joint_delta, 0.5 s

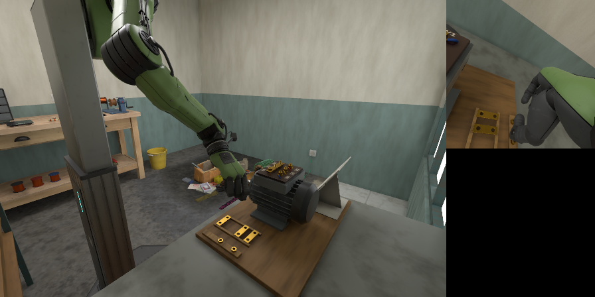R joints -44 46 99 -78 134, 117 -531 145, -3 -13 -99, -30 -94 13, 12, tips 17 28 106, 17 66 108, 6 43 74, -10 40 66. Torso joints 944. Base. Camera -271 -861 469, 68 66 -32, 70 -72 -1

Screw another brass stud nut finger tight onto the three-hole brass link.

R580390283603457501t499500500i500500500m500500500r500500500
